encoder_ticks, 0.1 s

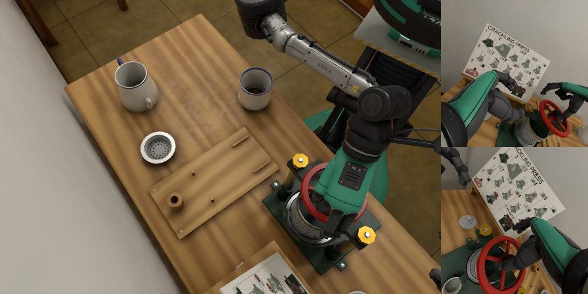R joints 84 20 -72 93 51 -84 57, 542 30 296, 0 0 -100, 98 20 0, 84, tips 22 -3 124, 23 96 126, 6 96 126, -10 40 66, -21 39 60. L joints 24 71 -21 111 100 -30 46, 527 209 322, 15 -89 -42, -99 -17 0, 53, tips 14 -13 125, 23 -80 126, 6 -81 126, -10 -40 66, -21 -39 60. Torso joints 309. Base. Camera 791 -35 917, -33 -27 -91, -58 81 -3
3004,2279,1224,3107,2623,1091,2691,84,22,-3,124,23,96,126,6,96,126,-10,40,66,-21,39,60,2316,2855,1813,3312,3189,1709,2569,53,14,-13,125,23,-80,126,6,-81,126,-10,-40,66,-21,-39,60,309,0,0,2048

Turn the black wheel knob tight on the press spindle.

3009,2256,1222,3070,2619,1098,2684,80,21,0,125,23,96,126,6,96,126,-10,40,66,-21,39,60,2317,2856,1812,3314,3185,1709,2573,53,14,-13,125,23,-80,126,6,-81,126,-10,-40,66,-21,-39,60,309,0,0,2048
